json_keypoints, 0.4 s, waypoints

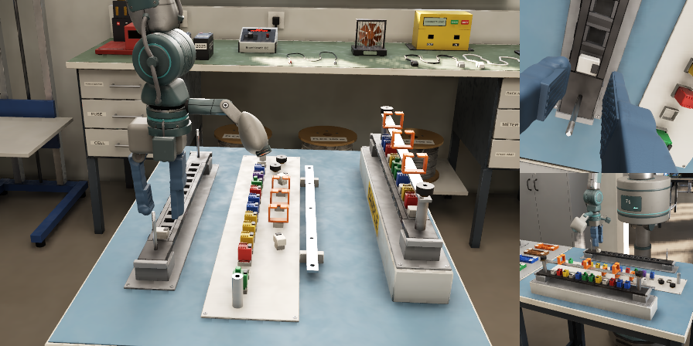R 533 7 89, 0 0 -100, 98 17 0, 33. Base. Camera 874 -800 504, -22 90 -38, 97 24 1
{"arm": {"points": [533.6, 6.3, 209.4, 507.2, 2.1, 89.5, 559.3, 11.3, 89.4]}, "base": [0.0, 0.0, 0.000]}

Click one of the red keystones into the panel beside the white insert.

{"arm": {"points": [639.4, 15.7, 206.5, 612.7, 11.4, 86.7, 664.8, 20.6, 86.4]}, "base": [0.0, -0.2, 0.000]}
